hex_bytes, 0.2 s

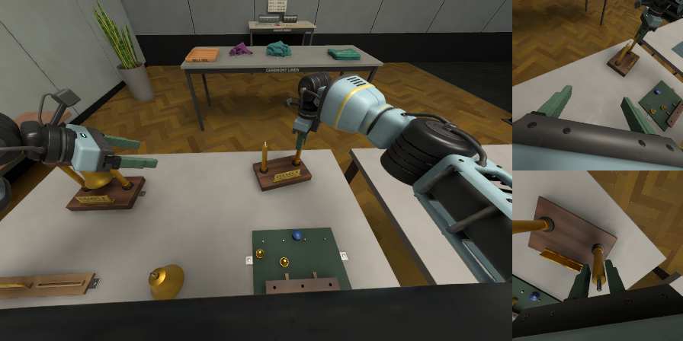R 169 410 506, 1 100 0, 55 0 84, 28. L -279 281 312, 53 65 55, 73 -1 -69, 90. Base. Camera 1366, 0 74 67, 100 0 0

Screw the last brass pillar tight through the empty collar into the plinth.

80480C8018048072B6BF78008008008008008002ED800800800
